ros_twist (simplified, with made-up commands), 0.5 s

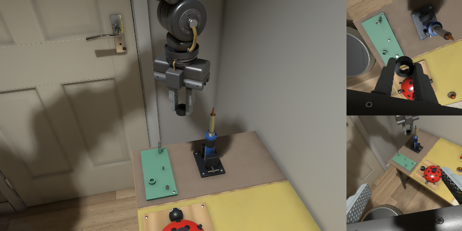R 396 -16 501, 24 73 -64, 96 -26 6, 110. L 555 365 226, 0 -1 -100, 99 -15 0, 26. Camera 682 -83 586, -24 73 -64, 96 29 -3

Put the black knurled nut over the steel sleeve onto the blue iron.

right_twist: {linear: {x: 0.000, y: 0.000, z: 0.000}, angular: {x: 0.00, y: 0.00, z: 0.00}}
right_gripper: {position: 0.110}
left_twist: {linear: {x: 0.115, y: 0.073, z: 0.010}, angular: {x: 0.00, y: 0.00, z: 0.03}}
left_gripper: {position: 0.000}
